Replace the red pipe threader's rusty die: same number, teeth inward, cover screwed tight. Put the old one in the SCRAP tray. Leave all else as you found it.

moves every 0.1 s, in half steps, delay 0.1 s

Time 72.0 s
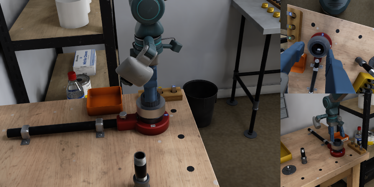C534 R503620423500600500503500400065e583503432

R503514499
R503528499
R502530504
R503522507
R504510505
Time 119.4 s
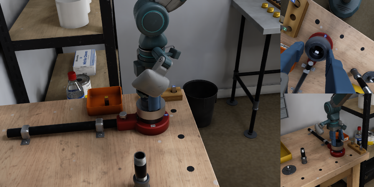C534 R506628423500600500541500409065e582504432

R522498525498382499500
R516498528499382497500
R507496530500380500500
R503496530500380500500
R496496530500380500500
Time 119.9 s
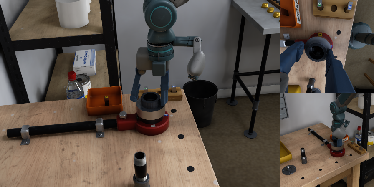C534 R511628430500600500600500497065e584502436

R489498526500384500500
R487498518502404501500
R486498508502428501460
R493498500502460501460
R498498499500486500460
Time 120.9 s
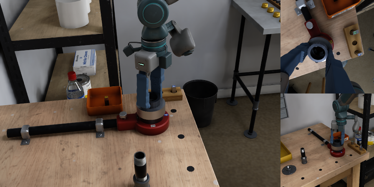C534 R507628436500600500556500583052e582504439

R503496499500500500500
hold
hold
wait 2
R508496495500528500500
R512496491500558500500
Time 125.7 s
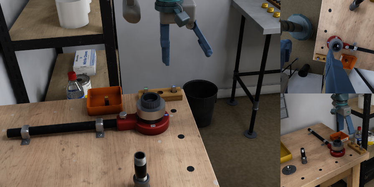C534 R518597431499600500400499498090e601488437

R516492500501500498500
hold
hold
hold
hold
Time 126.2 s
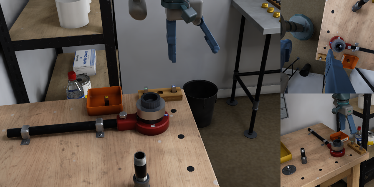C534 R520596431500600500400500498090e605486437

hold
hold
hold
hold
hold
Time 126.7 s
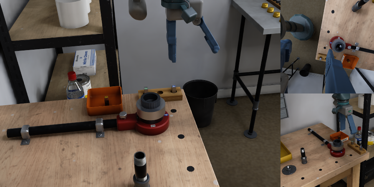C534 R520596432500600500400500498090e605486437

done
